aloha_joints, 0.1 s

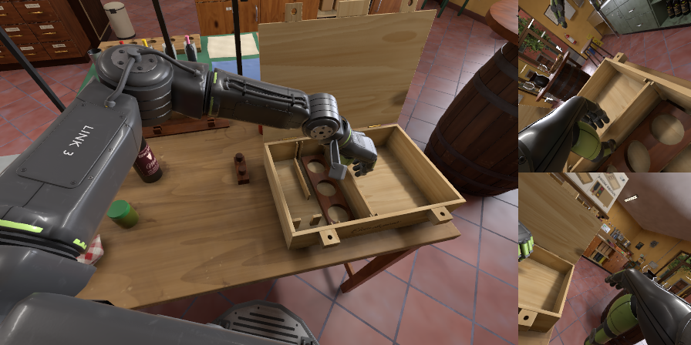R joints -29 63 57 124 76 -62 5, 405 -443 227, 41 4 -91, 90 11 41, 96, tips 15 -12 123, 21 106 124, 4 106 125, -13 107 122, -28 104 102. L joints 95 6 -107 85 84 -33 4, 482 -150 78, 18 -3 -98, -20 98 -6, 30, tips 16 -24 125, 21 -70 125, 4 -69 126, -12 -70 121, -28 -72 109. Torso joints 365. Base. Head 10 52. Camera 96 10 527, 60 11 -79, 17 -98 0
[1.663, 0.106, -1.874, 1.483, 1.470, -0.578, 0.071, 0.31, 0.016, -0.024, 0.125, 0.021, -0.070, 0.125, 0.004, -0.069, 0.126, -0.012, -0.070, 0.121, -0.028, -0.072, 0.109, -0.509, 1.096, 1.003, 2.168, 1.332, -1.086, 0.092, 1.00, 0.015, -0.012, 0.123, 0.021, 0.106, 0.124, 0.004, 0.106, 0.125, -0.013, 0.107, 0.122, -0.028, 0.104, 0.102, 0.365, 0.000, 0.000, 0.000, 0.176, 0.908]

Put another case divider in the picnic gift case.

[1.710, 0.120, -1.832, 1.502, 1.514, -0.631, 0.066, 0.31, 0.015, -0.024, 0.125, 0.021, -0.070, 0.125, 0.004, -0.069, 0.126, -0.012, -0.070, 0.121, -0.028, -0.072, 0.109, -0.509, 1.096, 1.004, 2.168, 1.332, -1.086, 0.092, 1.00, 0.015, -0.012, 0.123, 0.021, 0.106, 0.124, 0.004, 0.106, 0.125, -0.013, 0.107, 0.122, -0.028, 0.104, 0.102, 0.365, 0.000, 0.000, 0.000, 0.176, 0.908]
